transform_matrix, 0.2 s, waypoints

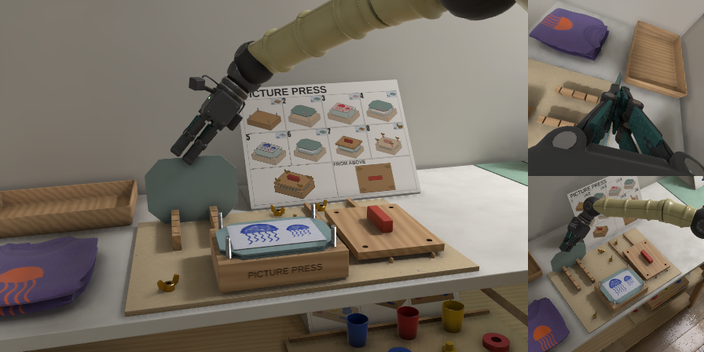R 1012 215 162, 6 67 -74, 100 -8 0, 2. Base. Camera -13 318 376, 93 -25 -26, -26 -96 -4
matrix: 0.061 0.997 0.055 1.012 0.741 -0.082 0.667 0.215 0.669 0.001 -0.743 0.162; gripper: 0.002
base: 0.000 0.000 0.000

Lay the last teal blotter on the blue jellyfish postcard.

matrix: 0.060 0.996 0.060 1.012 0.740 -0.085 0.667 0.215 0.670 0.004 -0.742 0.168; gripper: 0.000
